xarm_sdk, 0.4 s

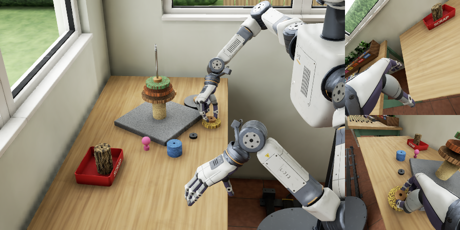R 379 -292 34, -22 41 -88, 88 47 0, 15, tips 15 26 124, 15 68 125, 6 43 68, -10 40 61, -21 40 55. L 492 320 161, 0 0 -100, -100 0 0, 96, tips 15 12 123, 21 -106 124, 4 -106 125, -13 -107 122, -28 -104 102. Base. Camera 658 1204 958, -7 -86 -51, -99 10 -3
right.set_servo_cartesian([379.0, -292.2, 33.7, -179.9, -28.1, 118.2])
right.set_gripper_position(129)
right.move_thumb(15.0, 26.2, 124.0)
right.move_index(15.3, 68.1, 124.9)
right.move_middle(6.3, 43.3, 68.2)
right.move_ring(-9.6, 39.8, 60.7)
right.move_little(-20.7, 39.6, 54.8)
left.set_servo_cartesian([492.1, 320.4, 161.3, -180.0, 0.0, -90.0])
left.set_gripper_position(850)
left.move_thumb(15.0, 12.0, 123.1)
left.move_index(21.1, -105.7, 124.2)
left.move_middle(4.0, -106.2, 125.3)
left.move_ring(-12.6, -106.9, 121.5)
left.move_little(-28.2, -104.4, 102.2)
base.move(0.0, 0.0, 0.0)

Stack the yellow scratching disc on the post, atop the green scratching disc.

right.set_servo_cartesian([392.5, -296.0, 102.8, -180.0, -28.1, 115.2])
right.set_gripper_position(3)
right.move_thumb(18.0, 50.1, 116.0)
right.move_index(18.7, 44.6, 117.0)
right.move_middle(6.3, 43.4, 64.4)
right.move_ring(-9.6, 40.7, 56.9)
right.move_little(-21.0, 40.3, 52.2)
left.set_servo_cartesian([492.0, 320.4, 161.5, -180.0, 0.0, -90.0])
base.move(0.0, -0.1, 0.0)
